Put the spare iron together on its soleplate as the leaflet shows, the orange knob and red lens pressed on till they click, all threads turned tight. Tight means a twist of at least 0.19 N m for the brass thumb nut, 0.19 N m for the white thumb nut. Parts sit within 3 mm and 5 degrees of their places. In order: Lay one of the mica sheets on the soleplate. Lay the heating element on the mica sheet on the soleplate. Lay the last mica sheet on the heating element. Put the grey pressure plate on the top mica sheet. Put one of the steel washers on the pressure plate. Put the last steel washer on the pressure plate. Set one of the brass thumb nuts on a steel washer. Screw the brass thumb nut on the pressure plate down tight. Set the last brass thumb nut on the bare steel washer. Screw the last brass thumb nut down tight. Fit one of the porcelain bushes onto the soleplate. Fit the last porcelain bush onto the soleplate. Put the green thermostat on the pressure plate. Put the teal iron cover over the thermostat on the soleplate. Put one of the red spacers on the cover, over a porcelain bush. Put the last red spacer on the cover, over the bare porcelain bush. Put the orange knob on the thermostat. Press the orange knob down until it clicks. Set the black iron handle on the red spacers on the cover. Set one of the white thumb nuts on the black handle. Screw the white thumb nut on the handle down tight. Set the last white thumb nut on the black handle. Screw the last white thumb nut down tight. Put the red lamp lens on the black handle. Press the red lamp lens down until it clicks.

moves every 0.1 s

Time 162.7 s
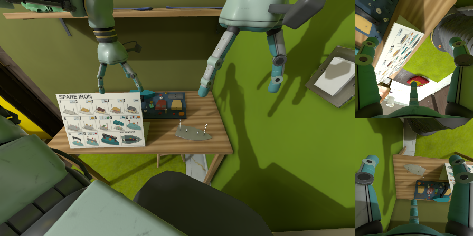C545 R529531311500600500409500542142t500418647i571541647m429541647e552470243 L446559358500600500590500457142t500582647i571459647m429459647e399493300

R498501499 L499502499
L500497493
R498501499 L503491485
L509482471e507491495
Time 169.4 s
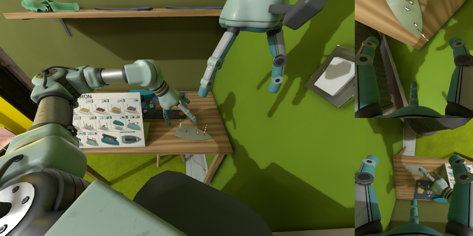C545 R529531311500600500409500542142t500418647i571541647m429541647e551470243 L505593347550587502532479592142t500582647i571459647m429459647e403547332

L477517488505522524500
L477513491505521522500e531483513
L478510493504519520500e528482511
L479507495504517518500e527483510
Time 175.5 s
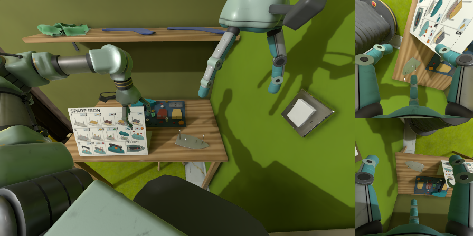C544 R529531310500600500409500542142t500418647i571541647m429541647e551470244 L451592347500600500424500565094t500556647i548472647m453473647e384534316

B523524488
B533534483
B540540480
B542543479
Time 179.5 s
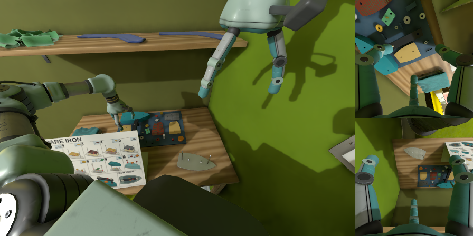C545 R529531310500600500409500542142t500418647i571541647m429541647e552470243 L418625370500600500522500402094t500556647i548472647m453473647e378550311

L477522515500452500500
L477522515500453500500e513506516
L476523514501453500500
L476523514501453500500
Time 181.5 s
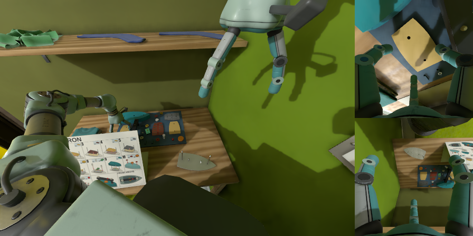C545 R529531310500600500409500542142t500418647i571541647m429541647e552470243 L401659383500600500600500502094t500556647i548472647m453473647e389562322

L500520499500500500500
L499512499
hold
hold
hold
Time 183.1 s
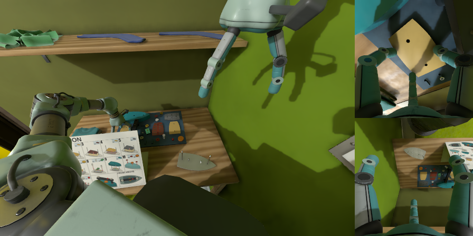C545 R529531310500600500409500542142t500418647i571541647m429541647e552470243 L401663383500600500600500502078t500551647i538474646m464474646e391565323

L499501499
L499500499
L499499499
L499498499
L499497499
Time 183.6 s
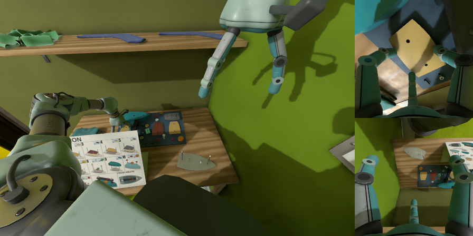C545 R529531310500600500409500542142t500418647i571541647m429541647e552470243 L401662383500600500600500502077t500551647i538474646m466474646e391565323

L499496499
L499495499
L499493499
L499488499
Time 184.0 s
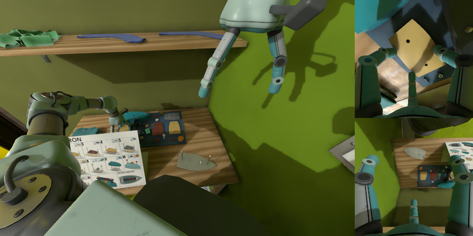C545 R529531310500600500409500542142t500418647i571541647m429541647e552470243 L401660383500600500600500502077t500551647i538474646m466474646e390564323

L499483500
L499480500
L498481499
L499487499
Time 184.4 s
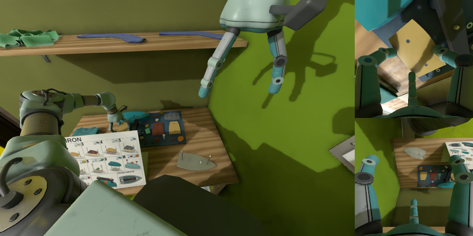C545 R529531310500600500409500542142t500418647i571541647m429541647e552470243 L401654383500600500600500502077t500551647i538474646m466474646e388560321

hold
hold
hold
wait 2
L499490499
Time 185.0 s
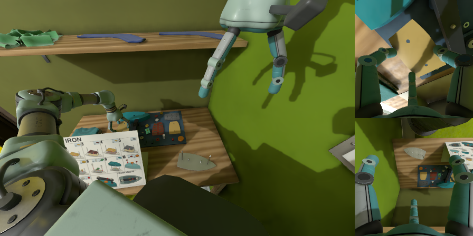C545 R529531310500600500409500542142t500418647i571541647m429541647e552470243 L401652383500600500600500502077t500551647i538474646m466474646e387560320

L499476499
L500459499500501500500
L504450497500503500500
L520451490500509500500
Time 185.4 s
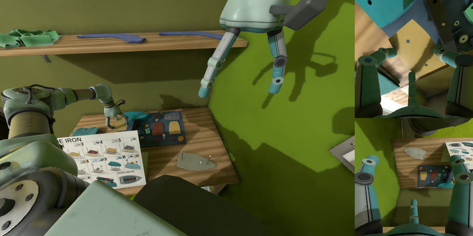C545 R529531310500600500409500542142t500418647i571541647m429541647e552470243 L401640383500600500600500501077t500551647i538474646m466474646e384556317

L538460482500517500500
L555475475499524500500
L564487472499528500500
L568494470499530500500e520491520
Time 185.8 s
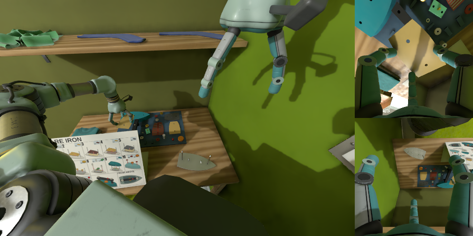C545 R529531310500600500409500542142t500418647i571541647m429541647e552470243 L418629376499600500597501476077t500551647i538474646m466474646e382552315

R498501499 L569496469499530500500e525489524
L569495469500530499500e529488527
L569496468499530499500
L569495469499531499500
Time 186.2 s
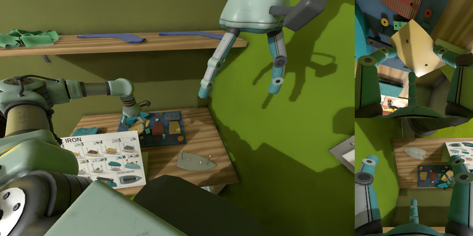C545 R529531310500600500409500542142t500418647i571541647m429541647e552470243 L442627365499600500582501443077t500551647i538474646m466474646e387549321

L568496469499531499500
L568495469500531499500
L568495469500530499500
L569495469500530500500
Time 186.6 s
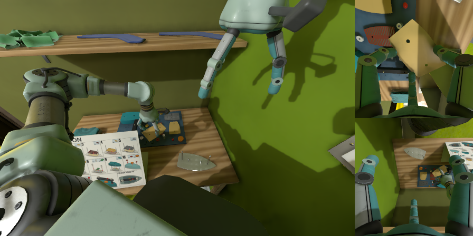C545 R529531310500600500409500542142t500418647i571541647m429541647e551470243 L467625355500600500556500417077t500551647i538474646m466474646e400547330

L569495469500530500500
L569495469499530500500
L568495469499530499500
L568495469499530499500
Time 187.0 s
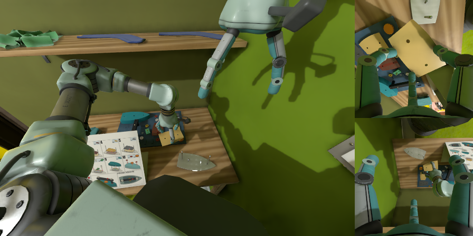C545 R529531310500600500409500542142t500418647i571541647m429541647e551470243 L491623344499600500523500403077t500551647i538474646m466474646e421544340

L568496469500531499500
L567498469500530499500
L563504471500528499500
L546520478500521499500
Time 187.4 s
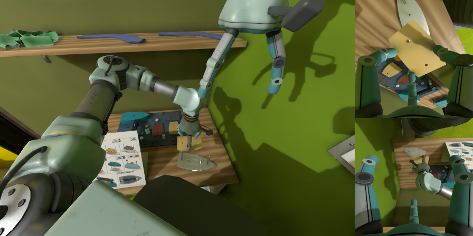C545 R529531310500600500409500542142t500418647i571541647m429541647e551470243 L515622334499600500486500401077t500551647i537474646m466474646e446543344

L527537487500513499500
L509542495
L501536498
L498521500
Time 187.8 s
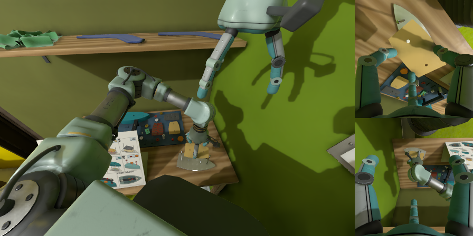C545 R528531310500600500409500542142t500418647i571541647m429541647e550470243 L522634331500600500475500403077t500551647i537474646m466474646e454553344

L498510499
hold
hold
hold
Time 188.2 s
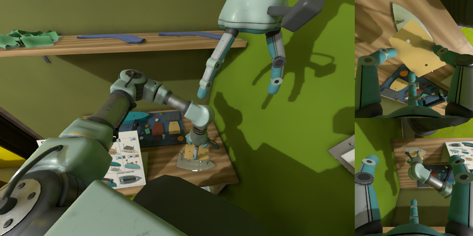C545 R528531310500600500409500542142t500418647i571541647m429541647e551470243 L523637331500600500475500403077t500551647i537474646m466474646e455555345

L497508500499501500500
L497516501499502499500
L497527501
L498533500
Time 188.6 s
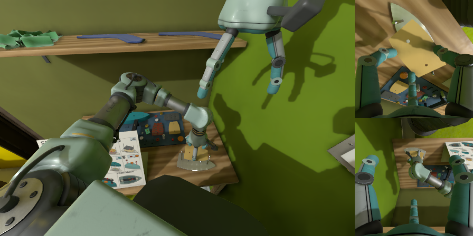C545 R528531310500600500409500542142t500418647i571541647m429541647e551470243 L522641331501600499474499404077t500551647i537474646m466474646e454558344

L498536499500500500500
L498535499
L498530499
L498523499
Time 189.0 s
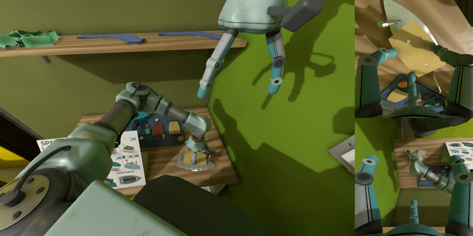C545 R528531310500600500409500542142t500418647i571541647m429541647e551470243 L522653331500600498474499404077t500551647i537474646m466474646e455567344

L498513499
hold
hold
hold
L499504499
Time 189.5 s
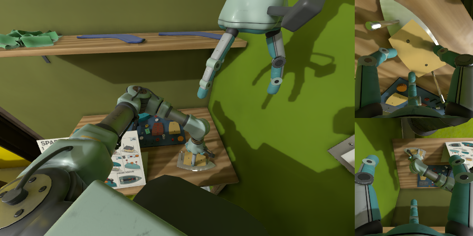C545 R528531310500600500409500542142t500418647i571541647m429541647e551470243 L522656331501600499474499404077t500551647i537474646m466474646e455569343

L499506500500501500500
L499508500
L498507500
hold
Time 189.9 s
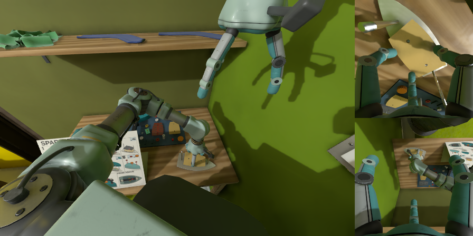C545 R528531310500600500409500542142t500418647i571541647m429541647e551470243 L522658331500600498473499404077t500552647i537474646m466474646e456571343

hold
hold
L498508499
L498515499
L498519499
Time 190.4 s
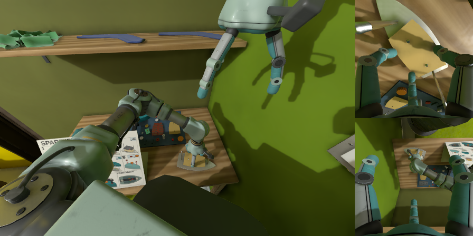C545 R528531310500600500409500542142t500418647i571541647m429541647e551470243 L522660331501600498473499404077t500552647i537474646m466474646e456573343

L499516499
hold
hold
L498502499
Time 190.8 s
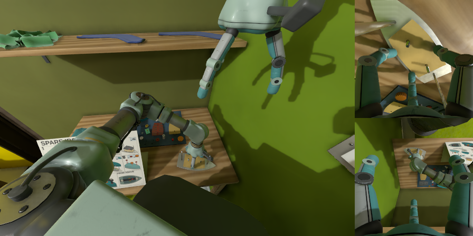C545 R528531310500600500409500542142t500418647i571541647m429541647e551470243 L522664331501600498473499404077t500552647i537474646m466474646e456575342

hold
L498501499
Lm518514494
Lt500484498i486512497m511510498
Lt500496500i501503500m496502501
Lt500505500i511497500m486496501
Lt500506500i513496500m484495500
Lt500507500i514496500m483495500
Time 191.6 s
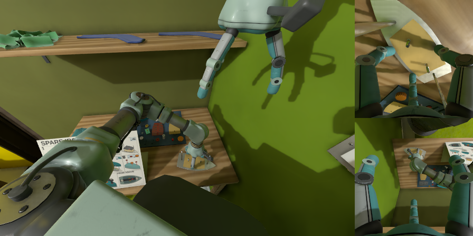C545 R528531310500600500409500542142t500418647i571541647m429541647e551470243 L522664331500600499473499404090t500555647i545473647m457472647e456575342

Lt500503500i506498500m487497499
Li501500500m495500500
L498500499m500501500
L498493499m503501500
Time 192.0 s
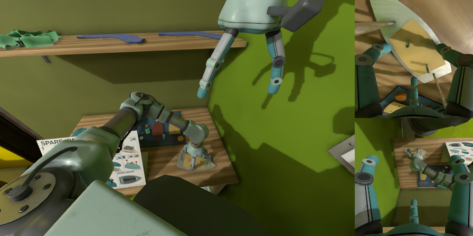C545 R528531310500600500409500542142t500418647i571541647m429541647e551470243 L522664331500600498473499404102t500558647i551471647m447470646e456576342

L498483499m504501500
L498468499
L498457499
L498450499
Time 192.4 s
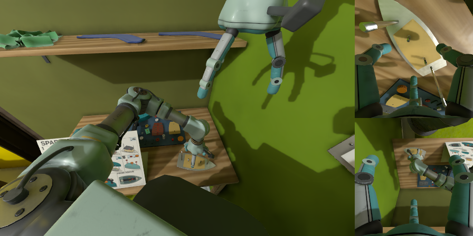C545 R528531310500600500409500542142t500418647i571541647m429541647e551470243 L522655331501600499473499404100t500558647i550471647m450471646e455569343

L498450499
L499458499
L499469499
L498483499
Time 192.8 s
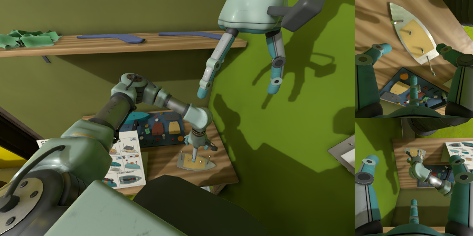C545 R528531310500600500409500542142t500418647i571541647m429541647e551470243 L522640331501600499473499404100t500558647i550471647m450471646e454557345

L498493500
hold
hold
hold
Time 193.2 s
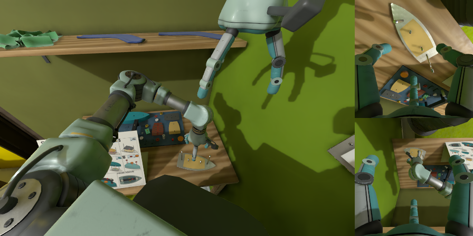C545 R528531310500600500409500542142t500418647i571541647m429541647e551470243 L522638331501600498473499404100t500558647i550471647m450471646e454555344

L497489500t500498500i498501500m502501500
L494480503500502500500t500494500i491505500m509506500e502491500
L481479517500510500500t500498500i498501500m501501500
L465490532500519500500t500493500i490506500m510506500
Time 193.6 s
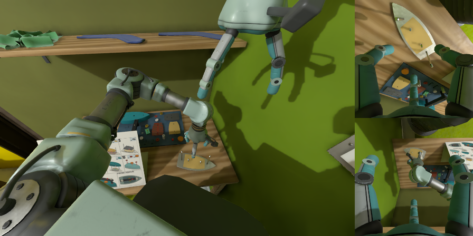C545 R528531310500600500409500542142t500418647i571541647m429541647e550470243 L521633333501600498470499405089t500554647i545474647m455474646e451553345

L452501546500527500500t500502500i503498500m497498500
L445506552500530499500
L444508555501531499500
L444508555501531500500
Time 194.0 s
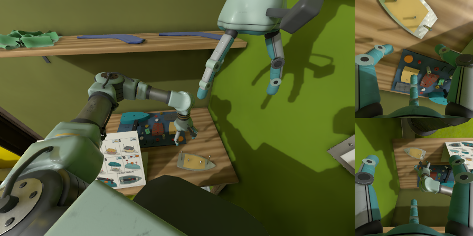C545 R528532310500600500409500542142t500418647i571541647m429541647e551470243 L504633350501600498440499420094t500555647i547473647m453473647e432557343

L444508554502531500500
L445508554501532500500
L444508554502532500500
L444509554501532500500
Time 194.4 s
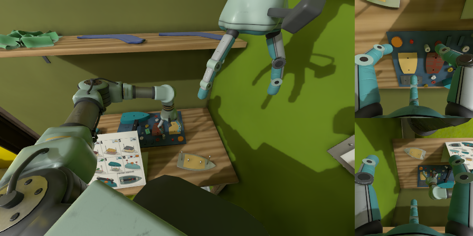C545 R529532310500600500409500542142t500418647i571541647m429541647e551470243 L485636369500600499415500447095t500556647i548472647m452472646e419561340

L445511552501531500500
L449515549501529500500
L462529535501522500500
L477542521501513500500
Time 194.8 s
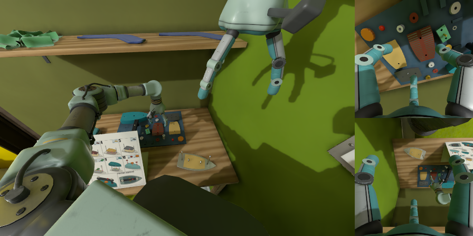C545 R529532310500600500409500542142t500418647i571541647m429541647e551470242 L468641387500600499402500478095t500556647i548472647m452472646e415567337

L491545507501506500500
L497537502
L499522499
hold
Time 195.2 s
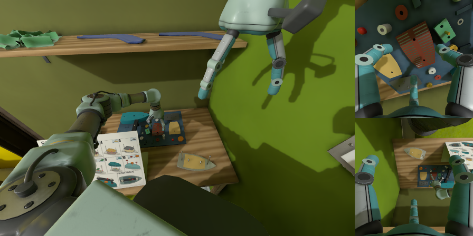C545 R529532310500600500409500542142t500418647i571541647m429541647e551470242 L465654389500600499401500484095t500556647i548472647m452472646e418574337

hold
hold
hold
L498508499
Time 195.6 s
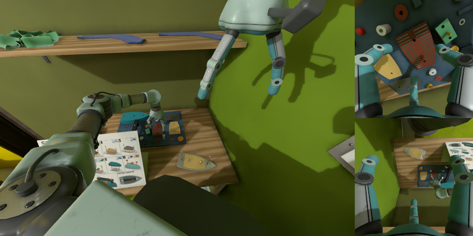C545 R529531310500600500409500542142t500418647i571541647m429541647e551470242 L466655389500600500401500484095t500556647i548472647m452472646e418574337

L498515499500500501500
L498521498
L498522499
L498519499
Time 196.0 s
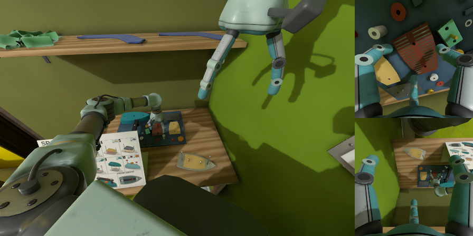C545 R529532310500600500409500542142t500418647i571541647m429541647e551470242 L465661389499600500401499484095t500556647i548472647m452472646e420578337

L499514499
L499508499
hold
L498502498
hold
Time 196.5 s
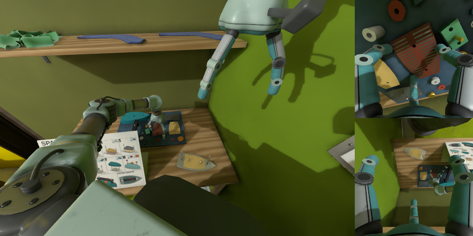C545 R529531310500600500409500542142t500418647i571541647m429541647e551470243 L465664389499600500401499484095t500556647i548472647m452472646e421580337

hold
Lt500496500i497502500m504503500
Lt500488500i500501500m511506500
Lm500501500
Lt500489500i501500500
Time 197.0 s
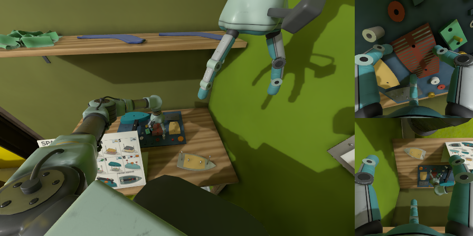C545 R529532310500600500409500542142t500418647i571541647m429541647e551470243 L465663389499600500401499484089t500550647i548472647m456473646e421579337

Lt500497499i494504500m505504500
Lt500490498i483511498m517511498
Lt500482496i473516495m527517494
Lt500479496i474516494m527517493
